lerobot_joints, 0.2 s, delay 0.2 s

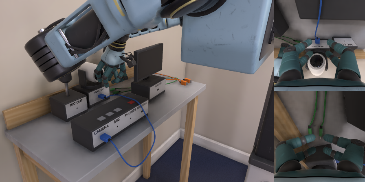R joints 69 27 -88 73 69 -74 -112, 550 -137 52, 9 -1 -100, -94 33 -9, 16, tips 19 -16 109, 19 16 109, -19 16 109, -19 -16 109. L joints 58 16 -77 101 42 -94 -13, 459 -10 128, 33 -1 -94, 1 100 -1, 36, tips 18 26 131, 19 -26 131, -19 -26 131, -19 26 131. Torso joints 755. Base. Camera -91 536 417, 56 -73 -40, -79 -61 0
{"right_j1.pos": 68.6, "right_j2.pos": 27.0, "right_j3.pos": -88.5, "right_j4.pos": 73.4, "right_j5.pos": 69.2, "right_j6.pos": -73.6, "right_j7.pos": -111.6, "right_grip.pos": 14, "right_thumb_x.pos": 18.6, "right_thumb_y.pos": -15.9, "right_thumb_z.pos": 109.5, "right_index_x.pos": 18.6, "right_index_y.pos": 16.1, "right_index_z.pos": 108.9, "right_middle_x.pos": -18.6, "right_middle_y.pos": 16.4, "right_middle_z.pos": 108.9, "right_ring_x.pos": -18.6, "right_ring_y.pos": -16.4, "right_ring_z.pos": 109.1, "left_j1.pos": 58.4, "left_j2.pos": 16.0, "left_j3.pos": -77.2, "left_j4.pos": 101.2, "left_j5.pos": 41.8, "left_j6.pos": -93.9, "left_j7.pos": -13.0, "left_grip.pos": 32, "left_thumb_x.pos": 18.4, "left_thumb_y.pos": 26.1, "left_thumb_z.pos": 131.2, "left_index_x.pos": 18.6, "left_index_y.pos": -26.0, "left_index_z.pos": 131.2, "left_middle_x.pos": -18.6, "left_middle_y.pos": -25.6, "left_middle_z.pos": 131.3, "left_ring_x.pos": -18.6, "left_ring_y.pos": 26.1, "left_ring_z.pos": 131.2, "t1.pos": 755.1, "forward.pos": 0.0, "left.pos": 0.0, "turn_left.pos": 0.0}

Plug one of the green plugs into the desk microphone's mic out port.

{"right_j1.pos": 66.9, "right_j2.pos": 25.1, "right_j3.pos": -89.3, "right_j4.pos": 69.5, "right_j5.pos": 68.3, "right_j6.pos": -72.2, "right_j7.pos": -113.6, "right_grip.pos": 14, "right_thumb_x.pos": 18.6, "right_thumb_y.pos": -16.5, "right_thumb_z.pos": 109.8, "right_index_x.pos": 18.6, "right_index_y.pos": 16.8, "right_index_z.pos": 109.3, "right_middle_x.pos": -18.6, "right_middle_y.pos": 16.5, "right_middle_z.pos": 108.9, "right_ring_x.pos": -18.6, "right_ring_y.pos": -16.3, "right_ring_z.pos": 109.2, "left_j1.pos": 58.4, "left_j2.pos": 16.1, "left_j3.pos": -77.2, "left_j4.pos": 101.2, "left_j5.pos": 41.8, "left_j6.pos": -93.9, "left_j7.pos": -13.0, "left_grip.pos": 32, "left_thumb_x.pos": 18.4, "left_thumb_y.pos": 26.2, "left_thumb_z.pos": 131.2, "left_index_x.pos": 18.6, "left_index_y.pos": -26.1, "left_index_z.pos": 131.1, "left_middle_x.pos": -18.6, "left_middle_y.pos": -25.6, "left_middle_z.pos": 131.2, "left_ring_x.pos": -18.6, "left_ring_y.pos": 26.4, "left_ring_z.pos": 131.2, "t1.pos": 755.1, "forward.pos": 0.0, "left.pos": 0.0, "turn_left.pos": 0.0}
